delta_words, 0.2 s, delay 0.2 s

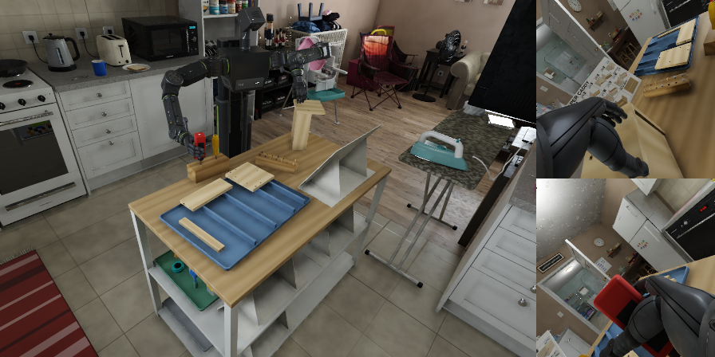R -228 671 1188, 98 0 -21, -21 0 -98, 77, tips 13 -11 103, 17 83 105, 4 74 105, -12 76 102, -26 82 89. L 194 581 1608, 0 100 -1, -29 1 96, 70, tips 13 2 104, 18 -80 105, 4 -81 105, -11 -81 102, -24 -82 89. Base. Camera 1646, 4 57 82, 100 -7 0

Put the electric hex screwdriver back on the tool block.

R right 0 close 1t500501500i500496501m500504500r502505500l503499501 L right 0 tipaway 0 close 1t501501500i500500500m500500500r500499500l500500500 B500500500
